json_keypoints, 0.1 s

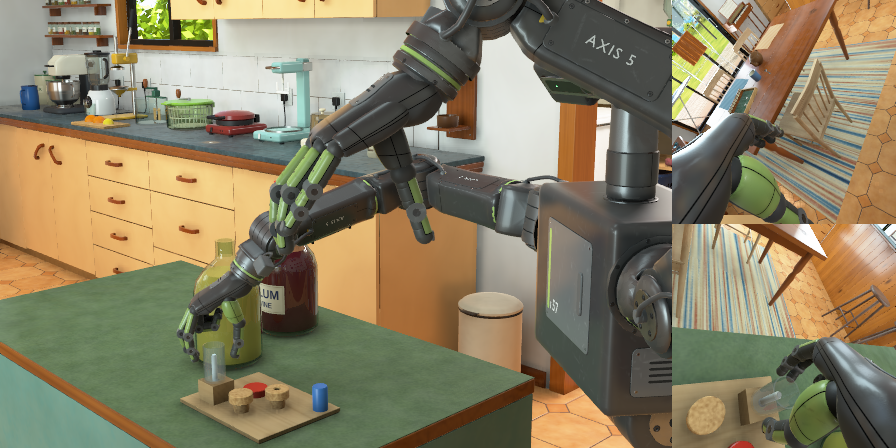R 580 -353 93, 1 1 -100, 100 0 1, 51, tips 15 13 124, 23 79 126, 6 79 125, -10 40 66, -21 39 60. L 421 371 463, 0 0 -100, -100 0 0, 96, tips 15 12 123, 21 -106 124, 4 -106 125, -13 -107 122, -28 -104 102. Base. Camera 506 1123 643, -9 -97 -22, -100 9 -2
{"right": {"points": [579.2, -354.4, 213.2, 545.0, -353.2, 92.9, 615.7, -353.1, 93.6], "thumb": [14.8, 13.3, 124.2], "index": [23.3, 78.8, 125.8], "middle": [6.3, 79.2, 125.3], "ring": [-9.8, 40.4, 66.1], "little": [-20.9, 39.2, 59.6]}, "left": {"points": [421.5, 371.6, 583.2, 363.3, 371.4, 463.3, 479.3, 371.5, 463.0], "thumb": [15.0, 12.0, 123.1], "index": [21.1, -105.6, 124.2], "middle": [4.0, -106.2, 125.3], "ring": [-12.6, -106.9, 121.5], "little": [-28.2, -104.4, 102.2]}, "base": [0.0, 0.0, 0.000]}

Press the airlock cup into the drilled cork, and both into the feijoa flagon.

{"right": {"points": [578.9, -354.7, 213.1, 545.2, -353.5, 92.7, 615.2, -353.4, 93.4], "thumb": [14.8, 14.3, 124.2], "index": [23.3, 79.1, 125.9], "middle": [6.3, 79.4, 125.4], "ring": [-9.8, 40.4, 66.2], "little": [-20.6, 39.2, 59.7]}, "left": {"points": [420.8, 372.0, 583.1, 362.8, 371.7, 463.2, 478.8, 371.9, 463.1]}, "base": [-0.1, 0.0, 0.000]}
